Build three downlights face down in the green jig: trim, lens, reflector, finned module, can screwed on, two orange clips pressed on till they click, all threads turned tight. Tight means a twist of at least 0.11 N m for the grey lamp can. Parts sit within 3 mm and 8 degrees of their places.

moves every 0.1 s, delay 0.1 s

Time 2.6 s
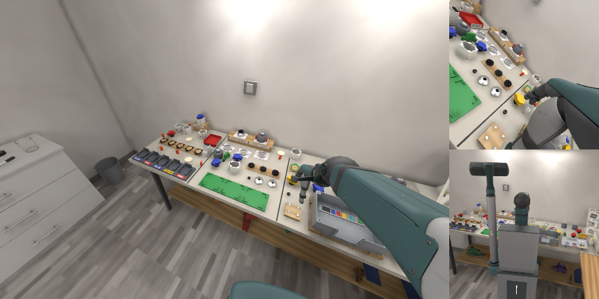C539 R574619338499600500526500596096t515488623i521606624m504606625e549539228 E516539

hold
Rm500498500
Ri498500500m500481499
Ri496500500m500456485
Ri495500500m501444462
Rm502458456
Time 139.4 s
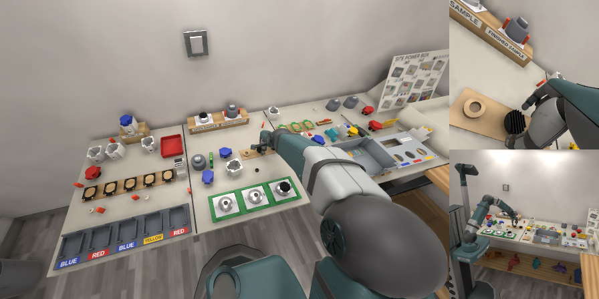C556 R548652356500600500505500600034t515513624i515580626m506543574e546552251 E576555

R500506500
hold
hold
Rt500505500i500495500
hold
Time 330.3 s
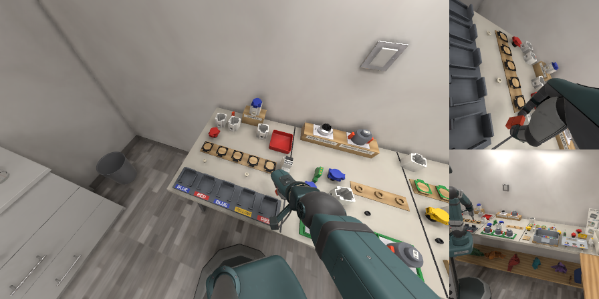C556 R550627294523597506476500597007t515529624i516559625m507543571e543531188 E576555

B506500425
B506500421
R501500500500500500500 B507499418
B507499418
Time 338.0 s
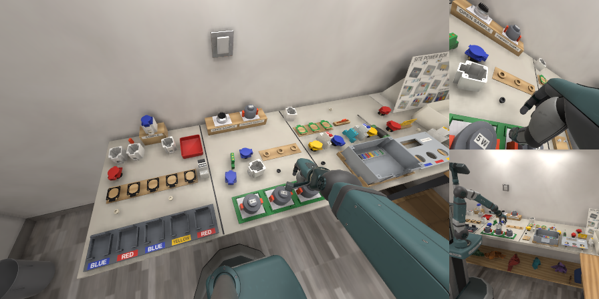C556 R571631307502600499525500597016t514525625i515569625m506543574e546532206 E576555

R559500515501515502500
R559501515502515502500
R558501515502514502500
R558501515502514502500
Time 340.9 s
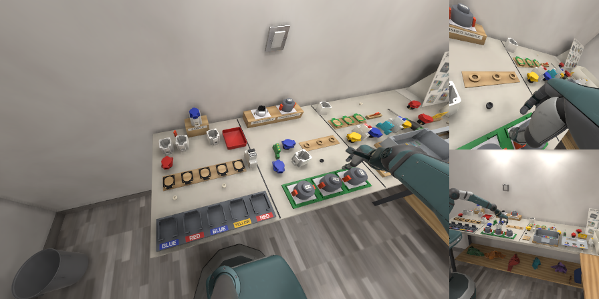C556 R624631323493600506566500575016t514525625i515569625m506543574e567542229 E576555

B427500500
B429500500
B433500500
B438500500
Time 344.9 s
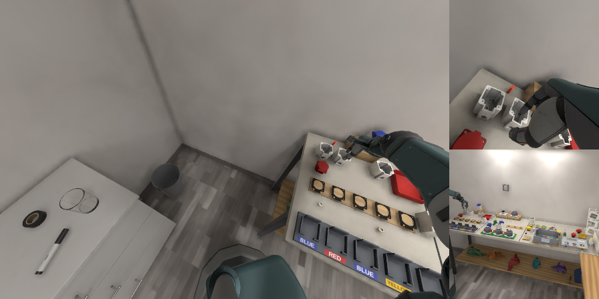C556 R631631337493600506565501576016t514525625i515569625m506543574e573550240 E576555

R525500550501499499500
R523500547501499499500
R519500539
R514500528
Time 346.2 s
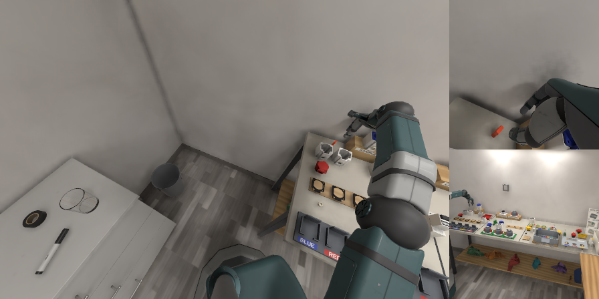C556 R644631365493600506563500577016t514525625i515569625m506543574e585584262 E576555

R498541503506512507500
R499539501505508504500
R500532499
R500522499
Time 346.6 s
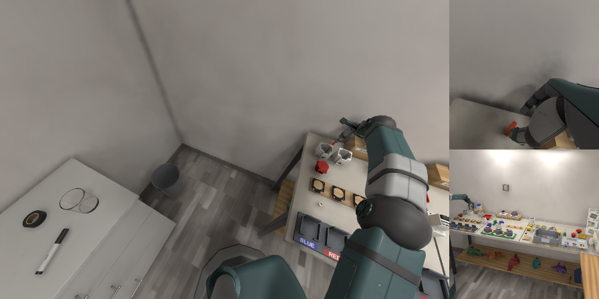C556 R643646366486598515573500568016t514525625i515569625m506543574e585583262 E576555

R500512500
R500504500
hold
Rt501506500i500496500
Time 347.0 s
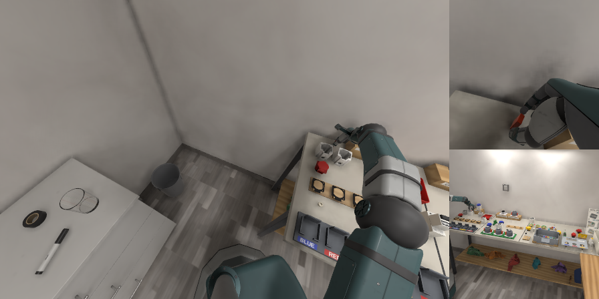C556 R643652366486598516574500567016t514525625i515569625m506543574e585584262 E576555

hold
hold
Rt500505500i500496500
Rt500505500i500496500
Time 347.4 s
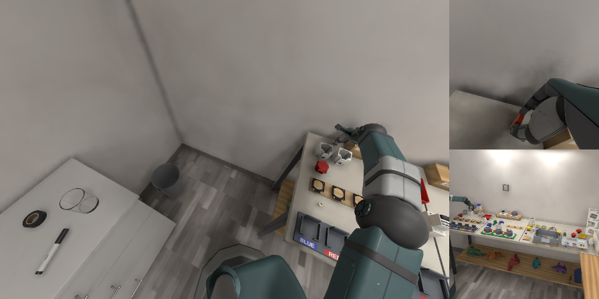C556 R643652366486598516574500567009t515531625i515566625m506543574e585584262 E576555

Ri500496500
Rt500501500i499500500
Rt500504499i500496499m500500499
Rt500505498i501495499m500500497
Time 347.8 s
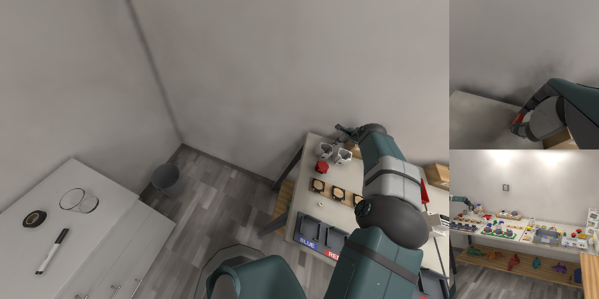C556 R643652366486598516574500567005t515533625i515564626m506543574e585584262 E576555

Rt500506498i501494498
Rm500500497
Rm500500497
Rm500500497
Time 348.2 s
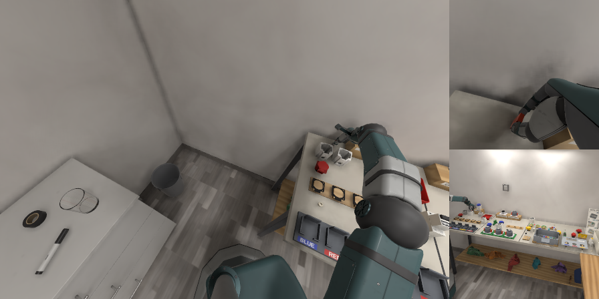C556 R643652366486598516574500567004t515534624i515563625m506543571e585584262 E576555

R500497500m500500497
R500485500
R500470500
R499455498
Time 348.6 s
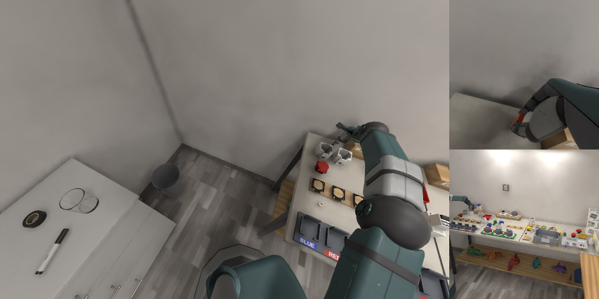C556 R643648366486598516574500567004t515534624i515563625m506543567e585584262 E576555

R495448494
R484454482499499500500
R472467469499497499500
R464481460499497499500
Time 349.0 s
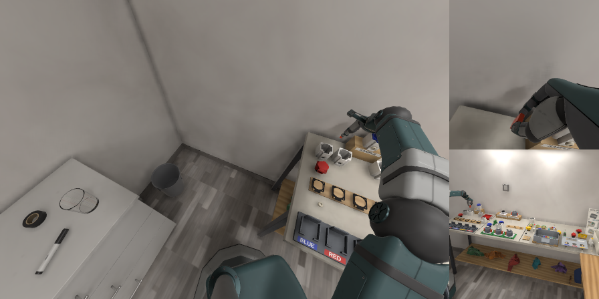C556 R639630361486598515573500568004t515534624i515563625m506543567e582573257 E576555

R461493456499497499500
R460500455498497500500
R460500454498497500500
R460500455498496500500
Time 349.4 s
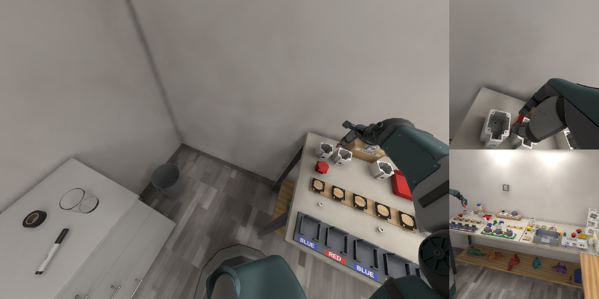C556 R624626343487598514570499571004t515534624i515563625m506543567e571551242 E576555

R460500455498496500500
R459500455498496500500
R460500455499496500500
R459500456499496499500
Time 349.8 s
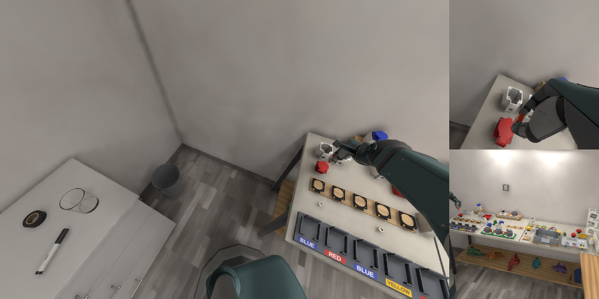C556 R608626324487599512566499575004t515534624i515563625m506543567e561539226 E576555

R459501456498495500500
R459500456498495500500
R460500456498495500500
R460500456499494499500
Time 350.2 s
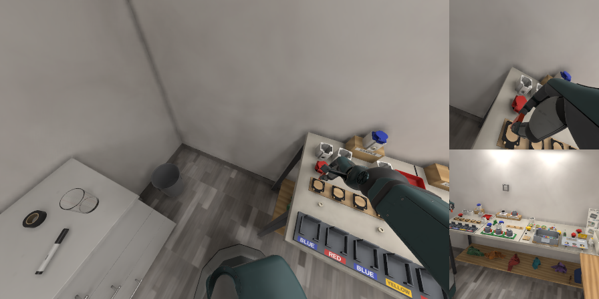C556 R592626306488599510562499579004t515534624i515563625m506543567e550532209 E576555

R461500458499494499500
R467500466499495500500
R476500475498496501500
R487500488
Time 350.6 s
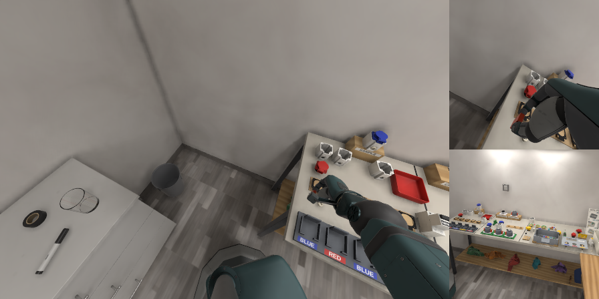C556 R578627289489599509556499583004t515534624i515563625m506543567e541531190 E576555

R495500496
hold
R499500501500500500500
hold
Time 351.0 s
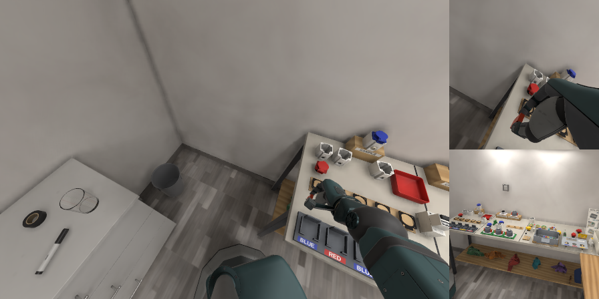C556 R576627287488599507555500584004t515534624i515563625m506543567e540532186 E576555

hold
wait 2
B500500498
B500500490
B500500478
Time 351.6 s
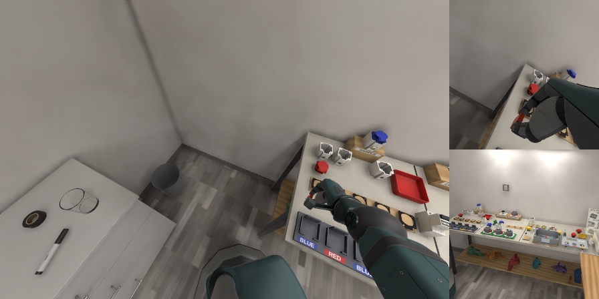C556 R575627287488599508555500584004t515534624i515563625m506543567e540532186 E576555

R501500499 B500500465
B500500453
B500500443
R501499500 B500500435
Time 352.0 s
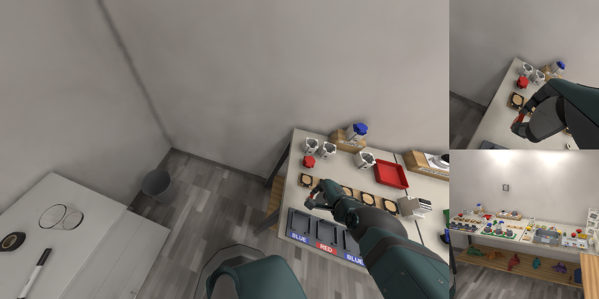C556 R576627287488599508555500584004t515534624i515563625m506543567e540532186 E576555

B500500428
B500500423
B500500419
B500500417
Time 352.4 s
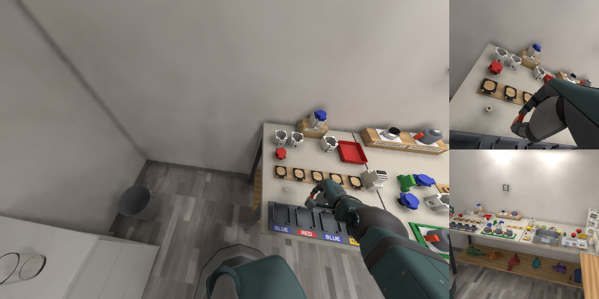C556 R576626287488599508555500584004t515534624i515563625m506543567e540532186 E576555

B500500417
B500500419
B500500423
B500500429
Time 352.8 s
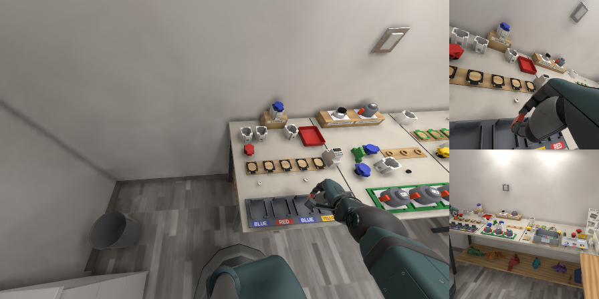C556 R576626287488599508555500584004t515534624i515563625m506543567e540532186 E576555

B500500436
B500500444
B500500455
B500500466
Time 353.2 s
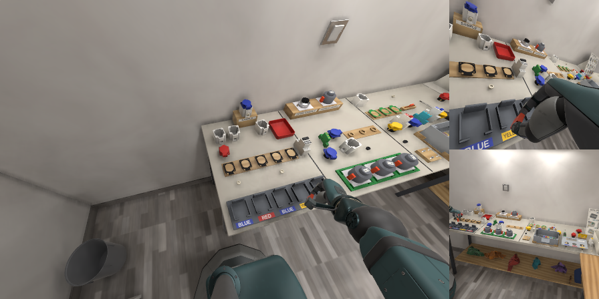C556 R576626287488599508555500584004t515534624i515563625m506543567e540532186 E576555

R500500500 B500500478
R499500500 B500500490
B502500498
B507500501
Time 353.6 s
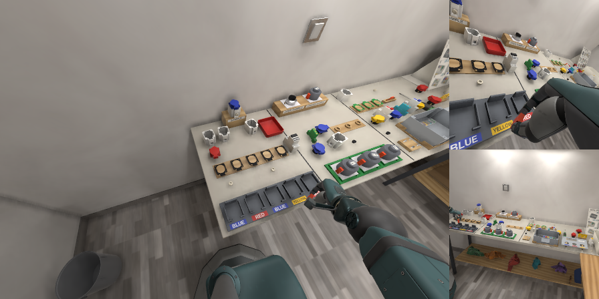C556 R575626287488599508555500584004t515534624i515563625m506543567e540532186 E576555

B513500502
B519500502
B524500502
B529500502
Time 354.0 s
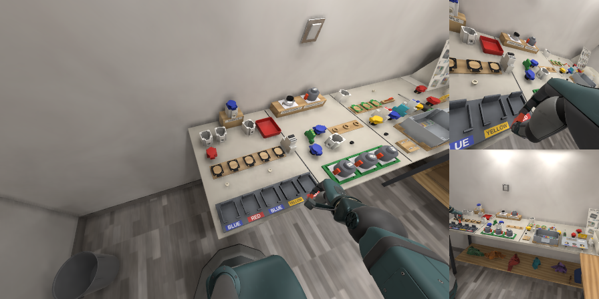C556 R576626287488599508555500584004t515534624i515563625m506543567e539532186 E576555

B534500502
Rt501506498i500495499m500501499 B539500502
B544500503
B549500503
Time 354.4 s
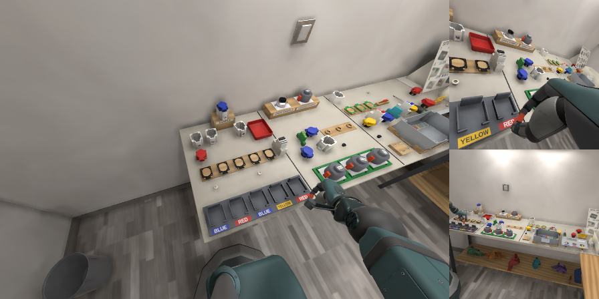C556 R576626287488599508555500584004t515535624i515564625m506544567e538532185 E576555

B553500503
B557500503
B561500504
Rt501504499i501494499 B564500505
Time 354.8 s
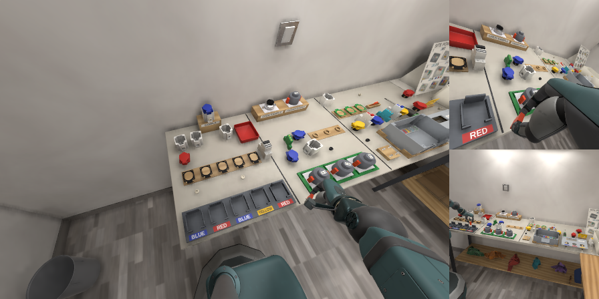C556 R576626287488599508555500584004t515535624i515564625m506544566e537532185 E576555

B568501505
B570501505
B573500503
B574500502
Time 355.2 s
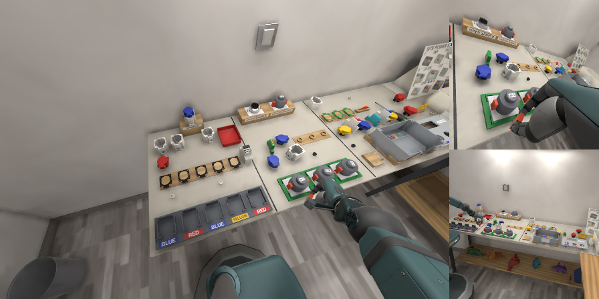C556 R576626287488599508555500584004t516535624i515564625m506544566e540532186 E576555

B577500504
B578500505
B579500505
B579501505
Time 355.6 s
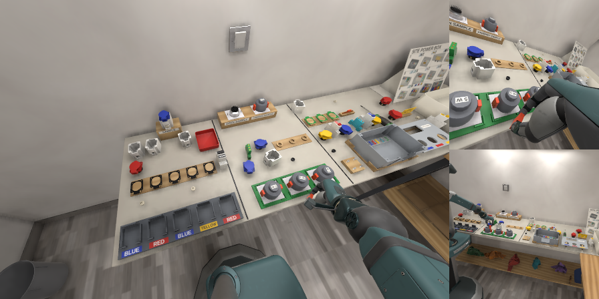C556 R576626287488599508555500584004t516535624i515564625m506544566e536532185 E576555

B579501505
B579500504
B578500503
B577500505
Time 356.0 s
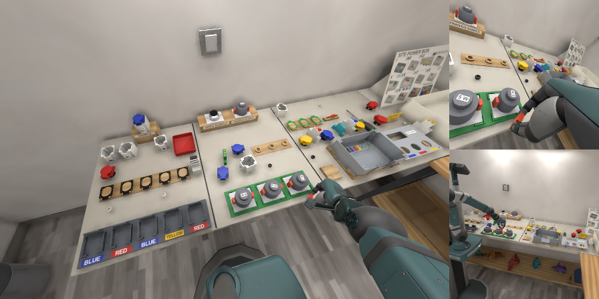C556 R575626287488599508555500584004t516535624i515564625m506544566e536532185 E576555

B576501505
B574501505
B572500503
B569500502
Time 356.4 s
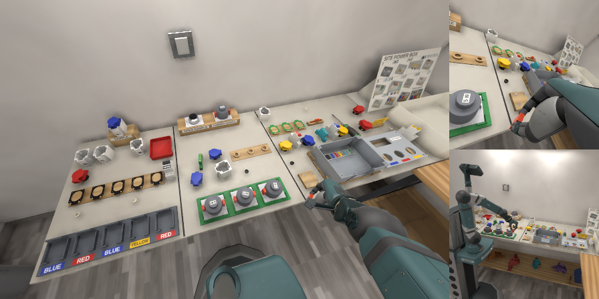C556 R575626287488599508555500584004t516535624i515564625m506544566e536532185 E576555

B566500503
B562500505
B559500504
B555500504
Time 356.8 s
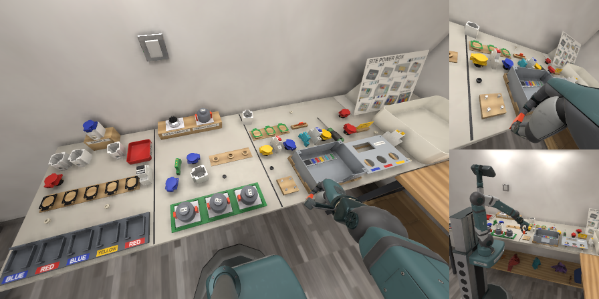C556 R575626287488599508555500584004t516535624i515564625m506544566e537532185 E576555

B551500503
B545500503
B541500503
B536500503
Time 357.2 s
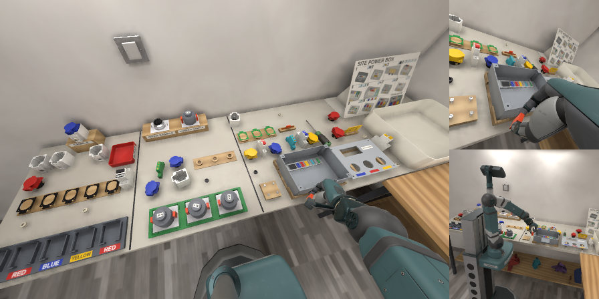C556 R575626287488599508555500584004t516535624i515564625m506544566e537532185 E576555

B532500502
Rt499504499i501494498 B526500501
B520500501
B515500501
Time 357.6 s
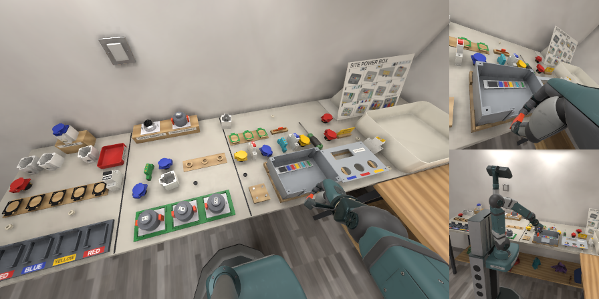C556 R575626287488599508555500584005t515534624i516563625m506544566e538532186 E576555

B509500501
hold
hold
hold
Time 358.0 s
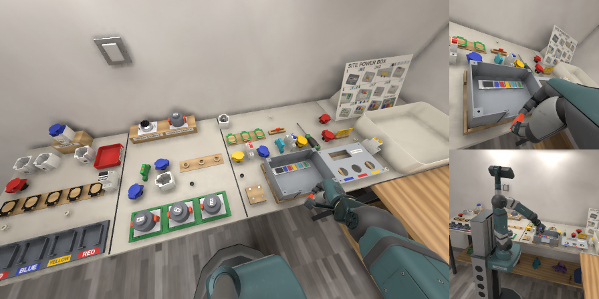C556 R575626287488599508555500584005t515534624i516563625m506544566e540532186 E576555

hold
hold
Rt501505499
hold
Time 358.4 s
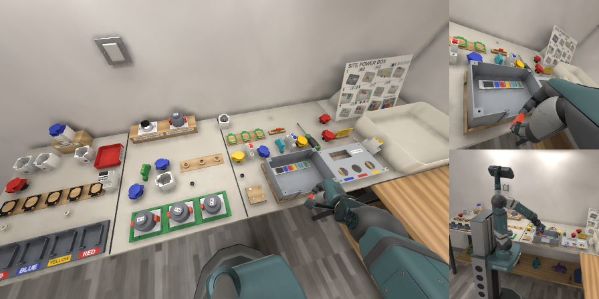C556 R576626287488599508555500584005t515534624i516563625m506544566e540532186 E576555

hold
R488500505500496500500
R475500510500492500500
R461500514500489500500
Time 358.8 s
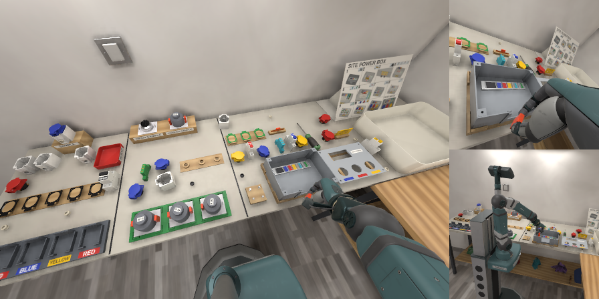C556 R572626288488599507552500586005t515534624i516563625m506544566e540532186 E576555

R452500515500486501500
R444500514501485501500
R441499512501484501500
R439499508500484501500
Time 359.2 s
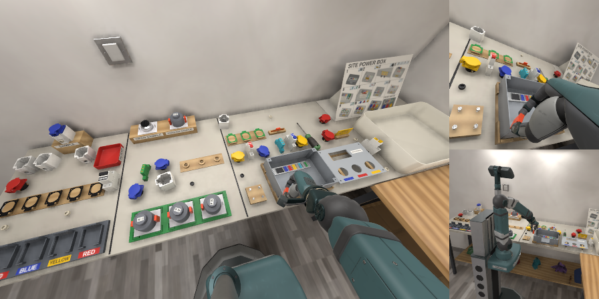C556 R554627293487599505534500594005t515534624i516563625m506544566e542531187 E576555

R438500504500484501500
R437500501500484501500
R437500497500484502500
R438500494500484502500
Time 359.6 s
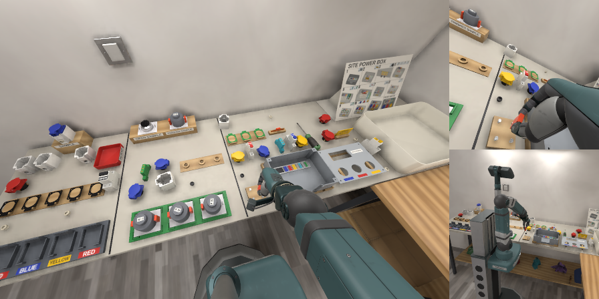C556 R531626295485599502512500599005t515534624i516563625m506544566e544531188 E576555

R439502491500484502500
R443509488500485502500
R450516488500487502500t502506498
R466521491500492501500
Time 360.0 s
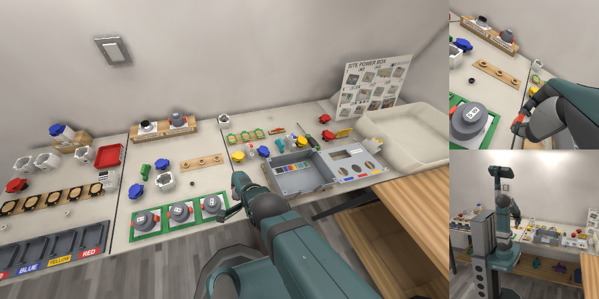C556 R508629291484599499491500600005t515534624i516563625m506544566e545531191 E576555

R481522495500496501500
R491515497
hold
hold
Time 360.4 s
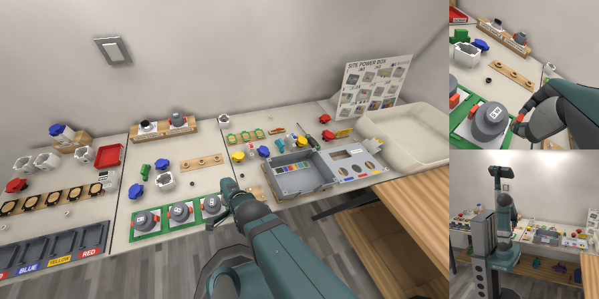C556 R502636289484599498486500599005t516534624i516563625m506544566e543531196 E576555

hold
hold
hold
R500513500
R500524500
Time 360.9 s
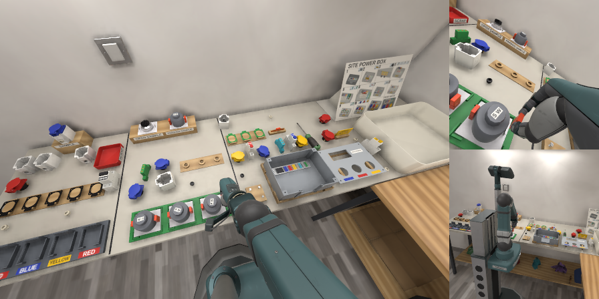C556 R501636289483599498486500599005t516534624i516563625m506544566e543531197 E576555

R499528500t499505499
R499523500
R500517500
R501512500
